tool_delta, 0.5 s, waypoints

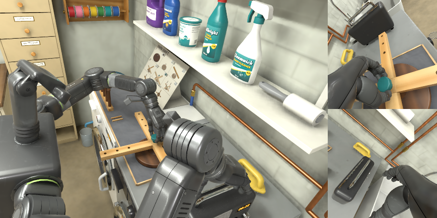R 150 429 309, 0 100 0, 90 0 44, 96, tips 15 -12 123, 21 106 124, 4 106 125, -13 107 122, -28 104 102. L 13 650 723, 0 100 1, -62 0 78, 29, tips 16 -24 124, 24 -68 126, 6 -69 125, -10 -41 57, -21 -40 52. Base. Camera 762, 4 57 82, 100 -8 0

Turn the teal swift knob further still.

R500500499 L499500500500501624485t500476493i497514496m499509496r499499499l500499499 B500500500
